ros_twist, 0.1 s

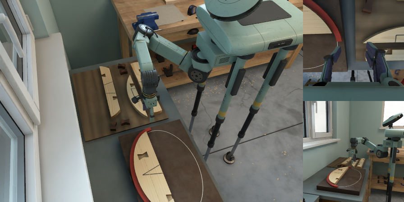R 556 137 108, 0 1 -100, 1 -100 -1, 69. Base. Camera 777 874 1097, -20 -62 -76, -96 29 1

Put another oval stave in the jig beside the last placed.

twist: {linear: {x: -0.039, y: -0.203, z: 0.002}, angular: {x: 0.00, y: 0.02, z: -1.12}}
gripper: {position: 0.070}
cmd_vel: {linear: {x: 0.000, y: 0.000}, angular: {z: 0.00}}
